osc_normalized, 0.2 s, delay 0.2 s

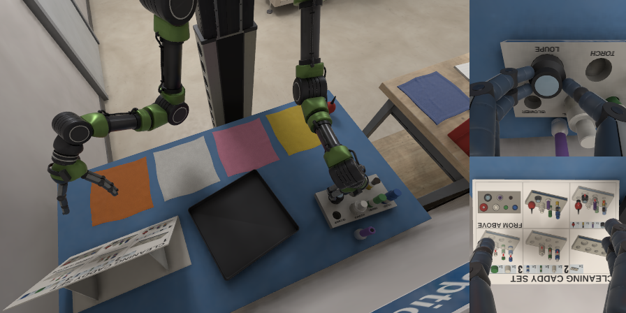R 390 -656 1057, 55 0 -83, -8 100 -5, 126, tips 0 -75 146, 12 74 147, -12 74 147. L 646 162 897, 0 0 -100, 18 98 0, 33, tips 0 26 145, 12 -24 147, -12 -25 147. Base. Camera 765 -294 1738, -44 15 -88, 37 93 -3

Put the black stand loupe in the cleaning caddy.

[0.000, 0.000, 0.000, 0.000, 0.000, 0.000, -1.00, 0.000, 0.000, 0.000, 0.000, 0.000, 0.000, 0.000, 0.000, 0.000, -0.006, -0.002, -0.028, 0.000, 0.000, 0.000, 0.71, 0.000, 0.000, 0.000, 0.000, 0.000, 0.000, 0.000, 0.000, 0.000, 0.000, 0.000, 0.000]
